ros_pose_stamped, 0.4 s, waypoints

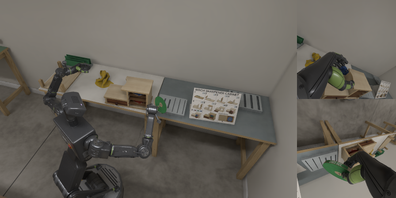R 627 -206 297, 94 16 -31, -34 61 -71, 7, tips 15 33 124, 24 55 125, 5 55 125, -10 43 56, -22 42 51. L 400 407 459, 67 -69 -26, -72 -70 -1, 60, tips 15 -10 124, 21 -85 126, 4 -84 126, -13 -85 122, -28 -87 109. Base. Camera -210 -949 1528, 49 50 -71, 72 -69 1
right_pose: {position: {x: 0.6272, y: -0.2063, z: 0.2971}, orientation: {x: -0.393, y: 0.709, z: -0.195, w: 0.552}}
right_gripper: {position: 0.0067}
right_thumb: {thumb_x: 0.0149, thumb_y: 0.0334, thumb_z: 0.1243}
right_index: {index_x: 0.0242, index_y: 0.0552, index_z: 0.1255}
right_middle: {middle_x: 0.0049, middle_y: 0.0551, middle_z: 0.1247}
right_ring: {ring_x: -0.0099, ring_y: 0.0429, ring_z: 0.0561}
right_little: {little_x: -0.0219, little_y: 0.0421, little_z: 0.0509}
left_pose: {position: {x: 0.3998, y: 0.4075, z: 0.4593}, orientation: {x: 0.730, y: -0.314, z: 0.561, w: 0.231}}
left_gripper: {position: 0.0597}
left_thumb: {thumb_x: 0.0152, thumb_y: -0.0099, thumb_z: 0.1243}
left_index: {index_x: 0.0212, index_y: -0.0847, index_z: 0.1258}
left_middle: {middle_x: 0.0042, middle_y: -0.0844, middle_z: 0.1256}
left_ring: {ring_x: -0.0127, ring_y: -0.0849, ring_z: 0.1220}
left_little: {little_x: -0.0277, little_y: -0.0867, little_z: 0.1088}
base: {forward: 0.0000, left: 0.0000, turn_left: 0.000}

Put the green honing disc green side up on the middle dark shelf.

right_pose: {position: {x: 0.5880, y: -0.1063, z: 0.2349}, orientation: {x: -0.528, y: 0.561, z: -0.251, w: 0.586}}
right_gripper: {position: 0.0000}
right_thumb: {thumb_x: 0.0165, thumb_y: 0.0534, thumb_z: 0.1173}
right_index: {index_x: 0.0214, index_y: 0.0447, index_z: 0.1214}
right_middle: {middle_x: 0.0053, middle_y: 0.0445, middle_z: 0.1191}
right_ring: {ring_x: -0.0100, ring_y: 0.0432, ring_z: 0.0561}
right_little: {little_x: -0.0215, little_y: 0.0421, little_z: 0.0508}
left_pose: {position: {x: 0.3995, y: 0.4083, z: 0.4591}, orientation: {x: 0.730, y: -0.315, z: 0.561, w: 0.231}}
left_gripper: {position: 0.0598}
left_thumb: {thumb_x: 0.0152, thumb_y: -0.0096, thumb_z: 0.1243}
left_middle: {middle_x: 0.0043, middle_y: -0.0851, middle_z: 0.1256}
left_ring: {ring_x: -0.0127, ring_y: -0.0851, ring_z: 0.1220}
left_little: {little_x: -0.0278, little_y: -0.0866, little_z: 0.1088}
base: {forward: 0.0001, left: -0.0002, turn_left: 0.000}
